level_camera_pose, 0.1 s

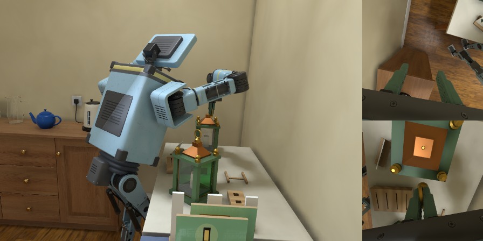R 205 331 1619, -1 100 -1, 94 1 35, 5. L -167 231 1981, 0 100 0, 0 0 -100, 55. Base. Camera 622, 1 24 97, 100 -5 0
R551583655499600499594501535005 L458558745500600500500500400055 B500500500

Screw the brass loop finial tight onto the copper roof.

R550579661499600500577500563000
